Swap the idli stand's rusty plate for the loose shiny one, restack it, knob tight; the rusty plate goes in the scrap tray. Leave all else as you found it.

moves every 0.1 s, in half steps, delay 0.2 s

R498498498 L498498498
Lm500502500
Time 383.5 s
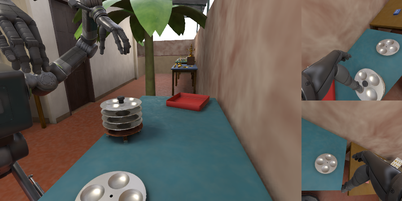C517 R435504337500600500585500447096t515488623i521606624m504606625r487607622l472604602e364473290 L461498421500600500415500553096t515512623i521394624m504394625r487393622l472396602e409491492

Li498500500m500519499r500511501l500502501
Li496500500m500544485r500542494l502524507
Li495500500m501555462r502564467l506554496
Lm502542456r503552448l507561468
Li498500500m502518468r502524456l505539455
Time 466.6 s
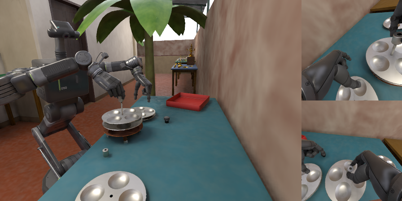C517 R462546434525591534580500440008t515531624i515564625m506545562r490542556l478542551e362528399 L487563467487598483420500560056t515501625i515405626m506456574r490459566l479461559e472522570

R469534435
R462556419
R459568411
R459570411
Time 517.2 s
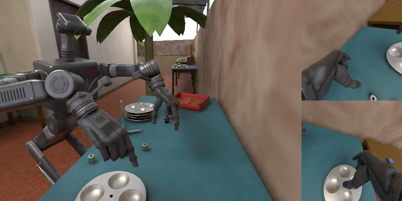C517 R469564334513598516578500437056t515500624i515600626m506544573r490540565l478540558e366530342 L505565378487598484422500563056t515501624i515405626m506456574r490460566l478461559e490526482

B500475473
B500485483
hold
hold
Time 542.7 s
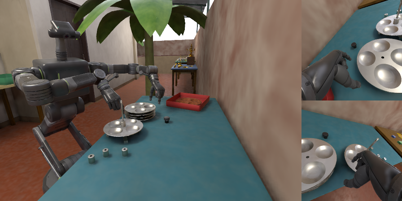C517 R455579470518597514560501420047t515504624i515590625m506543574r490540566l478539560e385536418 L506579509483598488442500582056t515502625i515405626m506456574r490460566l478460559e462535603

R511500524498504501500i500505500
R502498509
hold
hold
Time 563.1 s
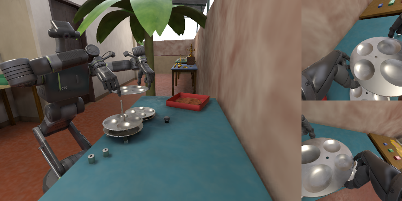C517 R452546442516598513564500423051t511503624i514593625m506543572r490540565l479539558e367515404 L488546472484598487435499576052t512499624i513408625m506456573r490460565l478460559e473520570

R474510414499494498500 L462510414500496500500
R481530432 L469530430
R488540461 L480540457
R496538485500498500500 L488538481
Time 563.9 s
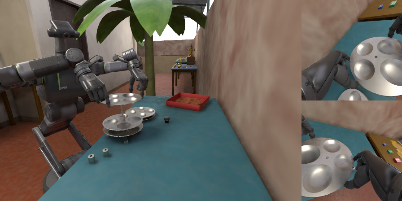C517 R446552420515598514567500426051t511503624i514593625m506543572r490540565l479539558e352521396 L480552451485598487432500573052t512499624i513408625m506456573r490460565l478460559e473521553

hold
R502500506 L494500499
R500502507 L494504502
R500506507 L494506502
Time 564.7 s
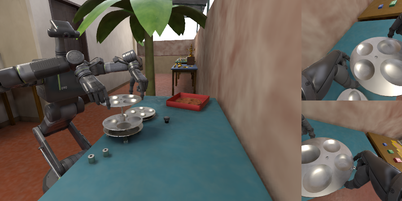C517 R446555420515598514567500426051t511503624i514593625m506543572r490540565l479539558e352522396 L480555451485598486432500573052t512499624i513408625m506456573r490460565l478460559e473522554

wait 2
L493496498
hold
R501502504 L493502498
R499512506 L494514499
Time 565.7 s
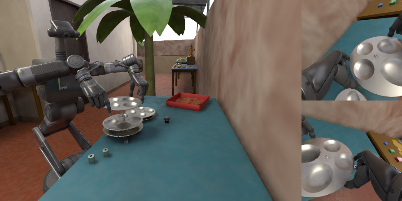C517 R446562420515598514567500426050t514503624i514593625m506543572r490540565l479539558e352526396 L480562451485598486432500573051t514498624i513408625m506456573r490460565l478460559e474526554

R498550504t501501500 L496550501t501499500e501522502
R498538504 L496538501i501502500e500518500
R494520499 L500520503
R490504493t500499500m500500501r500500501 L504504509i501501500m500500501r500500501
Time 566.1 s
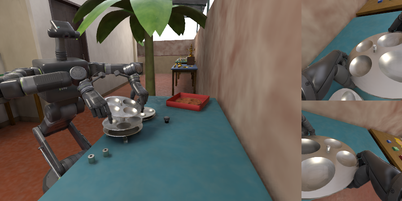C517 R446573420515598514567500426049t515504624i515593625m506543572r490540564l479539558e351532395 L480573451485598486432500574050t515497624i514409625m506456572r490460564l478460558e474530555

R484500489t500495500i500501500m500500502r500500502l500500501 L510498513t500503500i501497500m500500502l500501501
R482498486i500502500 L514498515t500504500i501496500r500500502
R483488488t501495500i500503500 L513492513t500504500i500495500
R490470490l500500501 L510480510
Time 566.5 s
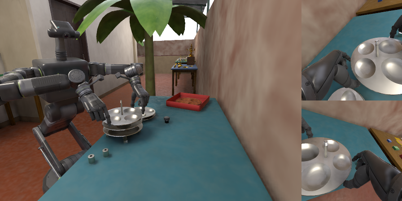C517 R444574418515598514568500426053t515501624i515593626m506543574r490540566l479539559e348532394 L481574453485598486433500574053t515499624i515407625m506456574r490460565l478461559e474531557

R494462489t500501500i500499500 L506466511500498500500
R494468482503498498500t500502500 L505456516500494500500
R493486470504496495500t500504500i500496500 L507458530500488500500
R490502460504496495500t500501500i500499500m500500499l500500499 L512466549500480500500
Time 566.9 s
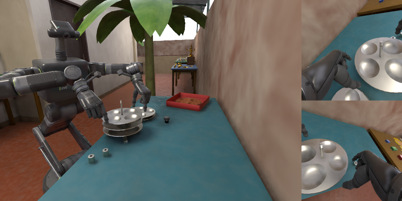C517 R443568416516598515568500427054t515500624i515594626m506543574r490540566l479539560e346530393 L483568455485598486431500573056t515502624i515404625m506456574r490460566l478461559e474529559

R490512454505494496500t500501500i500499500r500500499 L515476556500478500500
R489514453506494495500t500504500i500496500m500500501r499500500l501500500 L513484550500482500500
R489516453505494494500m500500501 L508490534500488500500
R489518453505494494500t500505500i500496500r500500501l500500501
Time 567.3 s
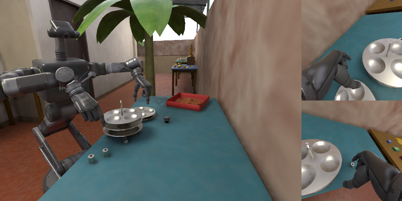C517 R441570407518596519571501429050t515502624i515591626m506543574r490540566l479539559e339532392 L486563465487598484422500563056t515502624i515404625m506456574r490460566l478461559e474527567

R491518452505494494500t500504500i500496500
R489518453506494495500t500504500i500496500
R490516454505494494500t500504500i500496500
R489514453505496494500t500504500i500496500
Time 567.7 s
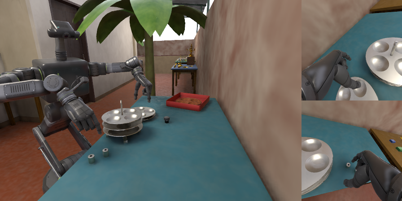C517 R439574397521595524574501433042t515508624i515586626m506543575r490540566l478539560e332535391 L487563466487598484421500561056t515502624i515404625m506456574r490460566l478461559e474527569

R489514453505496494500t500504500i500496500
R489516453506494495500t500504500i500495500
R490518454506494495500t500508500i500495500
R490516454505494494500t500503500i500495500
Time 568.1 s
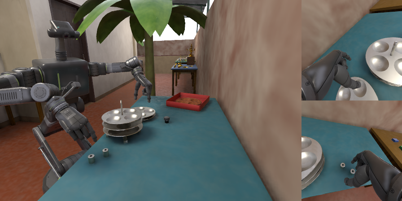C517 R438578388524593528576500436035t515512624i515581626m506543575r490540566l478539560e328537391 L487563466487598484421500561056t515502624i515404625m506456574r490460566l478461559e474527569

R490514457504494495500t500503500i500495500
R491512459504496495500t500503500i500495500
R494510472503498498500t500504500i500496500
R496504488502498499500t500504500
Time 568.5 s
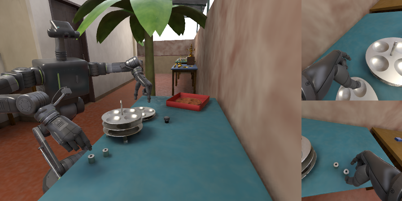C517 R436581379526591533579500439027t515517624i515575626m506543575r490540566l478539560e326539391 L487563466487598484421500561056t515502624i515404625m506456574r490460566l478461559e474527569

Rt500501500i500498500m500500499r500500499l500500499
Rt500501500i500498500
Rt500502500i500499500l501500500
hold
Rt500501500m500500501
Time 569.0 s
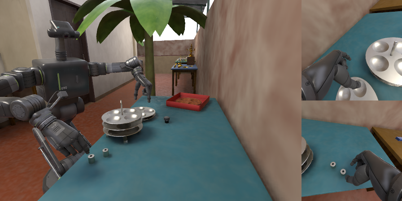C517 R436582377526591534579500439021t515521625i515571626m506543574r490540566l479539559e326540391 L487563466487598484421500561056t515502624i515404625m506456574r490460566l478461559e474527569

R500498503 L500496503
R501498504 L501496504
hold
L500498503
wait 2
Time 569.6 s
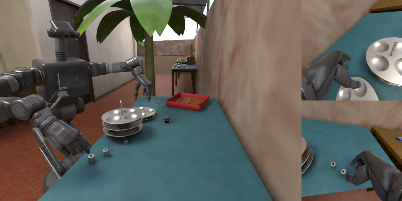C517 R436582377526591534579500439021t515522625i515571626m506543574r490540566l479539560e326540391 L487563467487598484421500561056t515502624i515404625m506456574r490460566l478461559e474527569

R503512508
R508528514
R512542519
R513544517
R511542517
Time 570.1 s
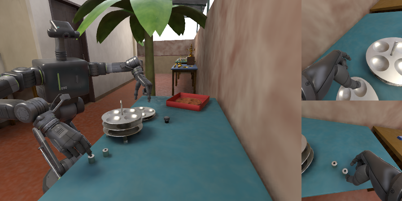C517 R437587379526591534580500439021t515522625i515571626m506543574r490540566l479539560e327542392 L487563467487598484421500561056t515502624i515404625m506456574r490460566l478461559e474527569

R509532516t500503500i500497500
R504516509500500500500t500509500i500494500
R501504504500498500500t500508500
R498496501500500500500t500505500i500494500
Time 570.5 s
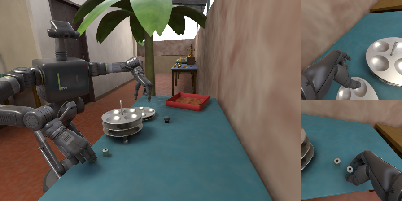C517 R439594382526591534580500439017t515525625i516569626m506543574r490540566l479539560e329545392 L487563467487598484421500561056t515502624i515404625m506456574r490460566l478461559e474527569

Rt500500499i500498500
Rt500505498i500493498m500500499l500500499
Rt501512497i502488496m500500497r500500497l500500497
Rt501517495i502483494
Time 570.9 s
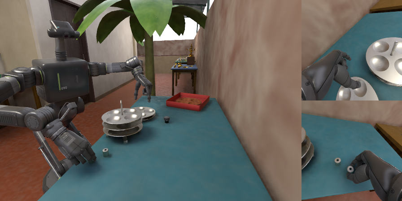C517 R439594382526591534580500439010t515529624i516564626m506543574r490540566l479539559e329545392 L487563467487598484421500561056t515502624i515404625m506456574r490460566l478461559e474527569

Ri502485495m500500497r500500497
Ri502485495m500500497r500500497l501500498
R498488501m500500497l501501498
R498470501m500500497r500500497l501501498
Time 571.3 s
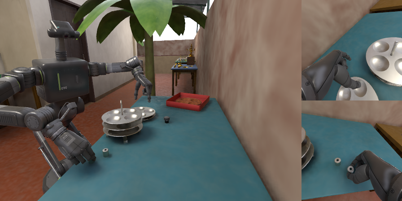C517 R439594382526591534580500439007t515531624i515563625m506543571r490540562l479539556e329545392 L487563467487598484421500561056t515502624i515404625m506456574r490460566l478461559e474527569

R503448510m500500497r500500497l500500498
R511428527
R519420548m500500497r500501497l500500498
R528422569
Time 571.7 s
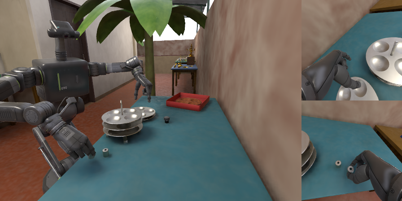C517 R440586384526591534579500439007t515531624i515563625m507544567r491540559l479540554e330542392 L487563467487598484421500561056t515502624i515404625m506456574r490460566l478461559e474527569

R533428583t502515495m500500497l500501498
R536430586e544468502
R536430586m500501498r499501499l500501499 Le500492497
R536430586
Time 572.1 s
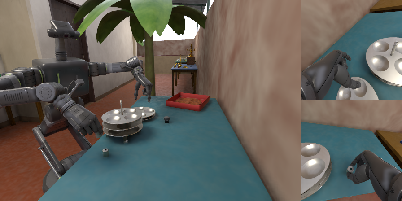C517 R447571399526591534579500439007t515531624i515563625m507544564r491541557l479541552e336536392 L487563467487598484421500561056t515502624i515404625m506456574r490460566l478461559e474527569

R536430586
R536430586r500502499
R534430587500500500500
R533430586
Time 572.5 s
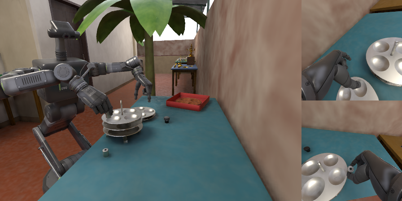C517 R454557416526591534579500439008t515531624i515563625m507545563r490542556l478541551e347529394 L487563467487598484421500561056t515502624i515404625m506456574r490460566l478461559e474526569

R531438577
R527452565
R518476547
R508502527
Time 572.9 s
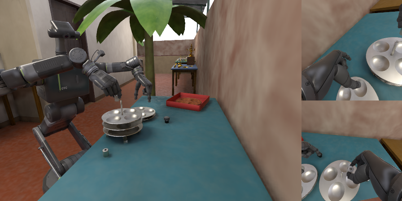C517 R461545432525591534579500439008t515531624i515563625m507545563r490543555l478541551e359522398 L487563467487598484421500561056t515502624i515404625m506456574r490460566l478461559e474526569

R501514512
R498510504
R498502501
hold
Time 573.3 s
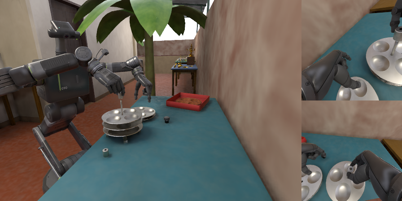C517 R462546435526591534579500439008t515531624i515563625m507545563r490543555l478541551e361522400 L487563467487598484421500561056t515502624i515404625m506456574r490460566l478461559e474526569

hold
hold
hold
R496498498
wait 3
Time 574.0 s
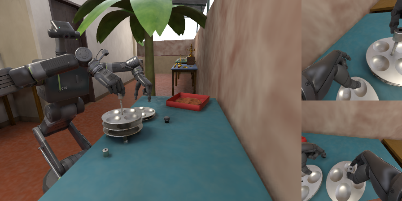C517 R462547435526591534579500439008t515531624i515563625m507545563r490543555l478541551e361523400 L487563467487598484421500561056t515502624i515404625m506456574r490460566l478461559e474526569

R497502502
R498506504
R497508502
R498508501
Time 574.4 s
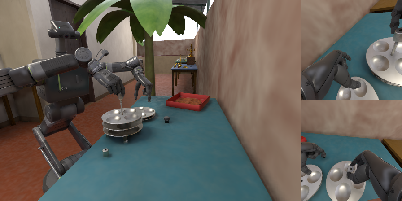C517 R462547435525591534579500439008t515531624i515563625m507545563r490543555l478541551e361523399 L487563467487598484421500561056t515502624i515404625m506456574r490460566l478461559e474526569

R497508500
R497508500
hold
hold
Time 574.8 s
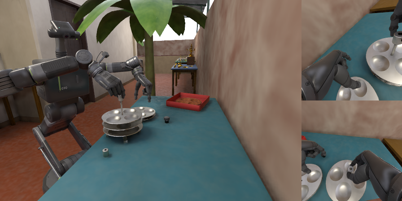C517 R462549435525591534579500439008t515531624i515563625m507545563r490543555l478541551e361524399 L487563467487598484421500561056t515502624i515404625m506456574r490460566l478461559e474526569

R498498501
hold
hold
R497510500 L504504515500502500500
R497524500 L512514531500506500500
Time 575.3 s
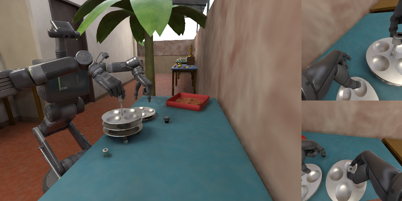C517 R462550436526591534579500439008t515531624i515563625m507545563r490543555l478541551e361524399 L487563467487598484421500561056t515502624i515404625m506456574r490460566l478461559e474526569

R498546501 L523526556500512500500
R498558501 L529534574500518500500
R497562502 L534542587500520500500
R496552501 L536544590500522500500
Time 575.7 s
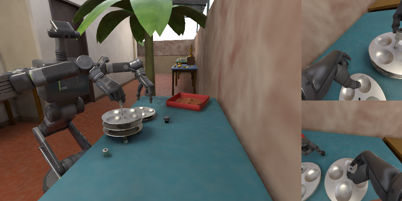C517 R462558436525591534579500439008t515531624i515563625m507545563r490543555l478541551e360529399 L491568477486598485426500567056t515502624i515404625m506456574r490460566l478461559e472529579

R497538500 L536548590499522498500
R497524500t502512497i502489497 L535548589499522498500e473510563
R497512500t501504499i501496499 L533552586500520500500
R497502500500498500500t500499500i500501500 L532548578500518500500
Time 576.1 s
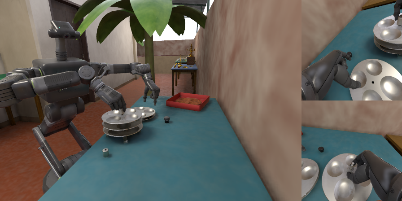C517 R462567436525591534579500439008t515531624i515563625m507545563r490543555l478541551e359533399 L499578495484598487437500577056t515502624i515404625m506456574r490460566l478461559e466533595

R497500500500500500500t500499500 L522540559502516499500
R497496500t500498500i500501500 L515526539502512499500
R492482493t500498500i500502500 L506514518
R489462489
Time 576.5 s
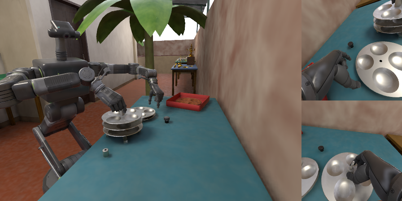C517 R462568436525591534579500439011t515529624i515565625m507545563r490543555l478541551e359534399 L504587508483598489445500584056t515502624i515404625m506456574r490460566l478461559e463535602

R485438484500502500500t500493500i500507500m500499504r500499502l500499502
R486422488498504501500t500496500i500503500m500499506r500498506l500498505
R489408506497508502500t500492500i499507500m500500507r500498504l500499504
R493402528495510504500t500497500i499502500m500500506r500499507
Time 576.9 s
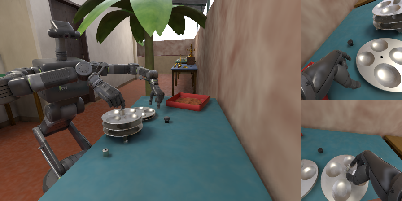C517 R460557433526591533579500438018t515524624i515570625m507544566r490542558l478540553e358528398 L505587508483598489446500584056t515502624i515404625m506456574r490460566l478461559e462535603

R494414558495512506500t500492501i500507500m500500505l501500502
R492438582495512506500t500497501i500502500r500499505
R489462601495512506500t500493500i500507500m499500502r500500502l500500502
R488480610494510505500t500499500i500501500l500500502
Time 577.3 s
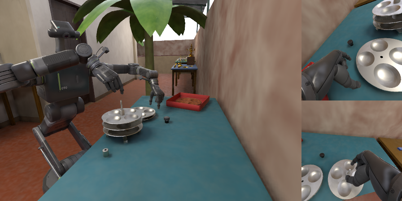C517 R459541443525593528573501432027t515518625i515576625m507544573r490541565l479540557e365517403 L505587509483598489446500584056t515502624i515404625m506456574r490460566l478461559e462535603

R488500613495510506500t500494500i500506500m500500501
R490518609495512506500t500498500i500502500
R490540596495512506500t500493500i500507500l500500501
R491562577494512505500t500498500i500502500
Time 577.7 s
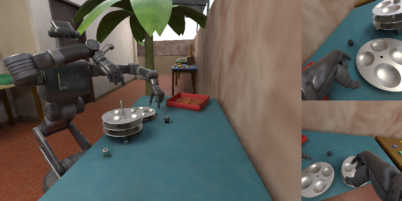C517 R457541465523595522568501426034t514513625i515581625m506544574r490541566l478540558e378510414 L505587509483598489446500584056t515502624i515404625m506456574r490460566l478461559e463535603

R493584553495512506500t500493500i500506500
R496598534496512505500t500498500i500502500l501499501
R497608515496510505500t500493500i500507500
R496612505495510504500t500497500i500502500
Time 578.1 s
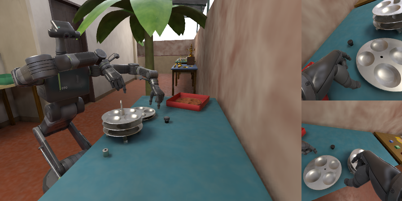C517 R457557477521596517561501421042t514508625i515586625m506544574r490541566l478539559e387514423 L505587509483598489446500584056t515502624i515404625m506456574r490460566l478461559e463535602

R498610501495510504500t500493500i500507500
R497602500495510504500t500497500i500503500
R497582500498506504500t500495500i500506500
R497556500498504501500
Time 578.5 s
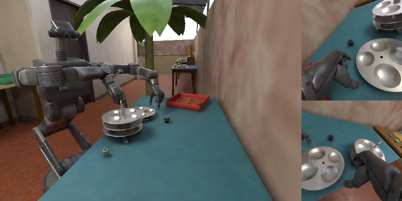C517 R456579478519598512555500417051t514502625i515592626m506544574r490541566l479539560e392525426 L505587508483598489446500584056t515502624i515404625m506456574r490460566l478461559e463535602

R497526500498502501500
hold
hold
hold
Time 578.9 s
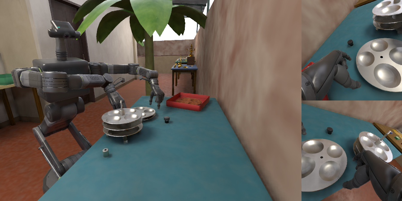C517 R456587478517598511554500416056t514499625i515596626m506544574r490541566l479539560e393529427 L505587508483598489446500584056t515502624i515404625m506456574r490460566l478461559e463535603

hold
L496498498
hold
R497498500
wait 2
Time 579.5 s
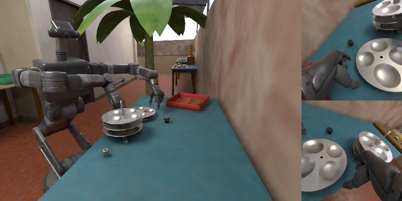C517 R456587478517598511554500416056t514499625i515596626m506544574r490541566l479539560e393529427 L505587508483598489446500584056t515502624i515404625m506456574r490460566l478461559e463535602

R501510502 L495508496
R505522504t500501500i500498500 L492518496t500499500i500502500
R510528507i500499500l500500499e507532512 L488524494498502501500t500498500r500500499
R513522507i500499500e507542512 L486518491t500497500i500502500r500499500
R513514510e505540514 L483512491i500501500
R512504509t501500500i501499500m500500499e505528514 L483504491i500502500m500500499r500500499
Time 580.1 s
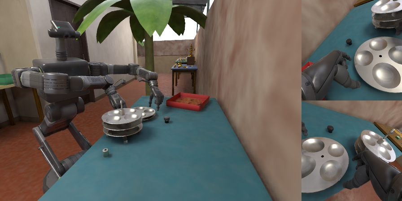C517 R458592479517598511554500416054t514500625i515594626m506544574r490541566l479539560e394534429 L503591507482598488447500585054t515500624i515406625m506456574r490460566l478461559e463536602

R512498509t500504500i500496500m499500500 L483498491t500497500i500504500m500500501r500501500
R510496507i500496500 L484496492t500498500i500501500m501500500r500500499
R506482505t501501500i500499500 L488482494t501498500i501501500m500500499l501499499
R502462503t503502500i501499500m500500499 L491464494500500500500t502498500i502502500
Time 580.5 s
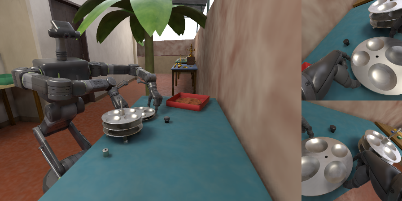C517 R461593480517598511554500416053t513500624i515592625m506544574r490541566l479539559e395538432 L501593506482598488446500584051t514498624i514408625m506456574r490460566l478461559e463536602

R500434497m501500499r500500499 L490436490i502503501r500500499
R497414490l500501499 L488414484500500500500
R495404476502498499500 L485402474500498500500e511474484
R490402464502496499500 L480402465e515472476
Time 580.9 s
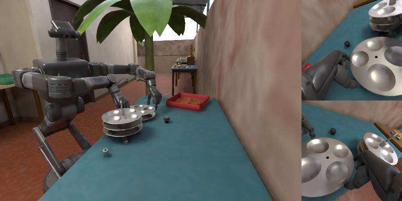C517 R461585480517598511554500416053t511500624i514593625m506544573r490541565l479539559e394532430 L500584505483598488446500584051t512497624i513406625m506456573r490460565l479460558e463534602

R490402457502494499500 L477402457500498500500e517472469
R488400454 L476400455500498500500
R485404451500496500500 L475404451500496500500
R484408447499494498500e462444466 L473408445
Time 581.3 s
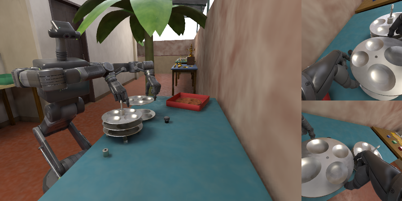C517 R460566473517598512556500417053t511500624i514593625m506544573r490541565l479540558e389522423 L498566498483598488444501583051t512498624i513406625m506456573r490460565l479460558e466528597

R483416435499494498500e454442462 L470416435498496501500
R480428425500494500500e443450455 L467428427498496501500
R476450415502494499500e440476451 L463452415500496500500
R474470407502494499500e437500447 L461468406500496500500
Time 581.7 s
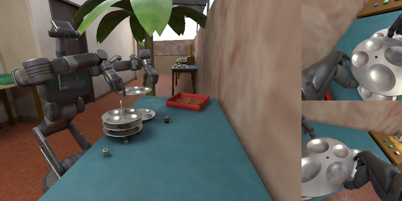C517 R457549461517598512558500419053t511500624i513593625m507544573r490541565l479540558e380511415 L494549488483598487441501581051t512498624i513407625m506456573r490460565l479460558e470523585

R470486402 L459486400
R472494401500496500500 L459494400500498500500
R470498402499494498500 L459498400500498500500
R472502408 L461500406500496500500e500486414
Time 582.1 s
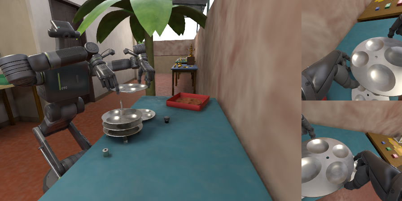C517 R451545441516598513561500420053t511500624i513593625m507544573r490541565l479540558e366512404 L488544470484598487439500579051t512498624i513407625m506456573r490460565l479460558e473519569

R476510423500496500500 L465510421e497490427
R483520445500496500500 L473520442497498500500
R491532472 L483532468
R497536492 L489534486
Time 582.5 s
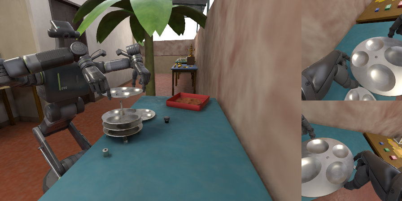C517 R446546423516598513563501422053t511500624i513593625m507544573r490541565l479540558e354516397 L482546453484598488437500577051t512498624i513406625m506456573r490460565l479460558e473517555

R501524502 L492524496
R501508504
hold
hold
